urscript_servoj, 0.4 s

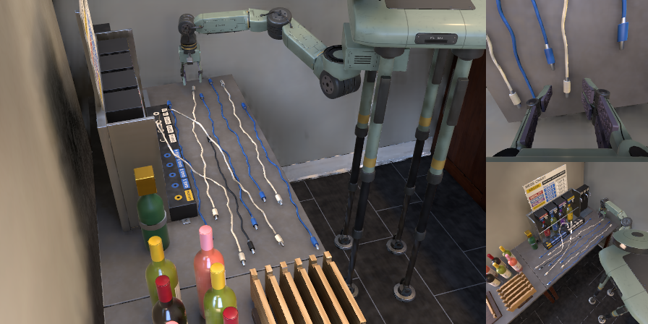R joints 55 106 -100 65 -73 87 -92, 819 -255 846, 1 -4 -100, 98 18 0, 52. Torso joints 581. Base. Camera 381 1640 1924, 10 -78 -62, -99 -10 -3
servoj([0.9556, 1.8549, -1.7540, 1.1349, -1.2805, 1.5263, -1.6075])
rq_move(144)
set_torso([0.581])
set_base([0.000, 0.000, 0.0000])

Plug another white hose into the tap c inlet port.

servoj([0.9578, 1.8287, -1.7689, 1.1518, -1.2985, 1.4971, -1.5999])
rq_move(209)
set_base([0.000, 0.000, 0.0001])
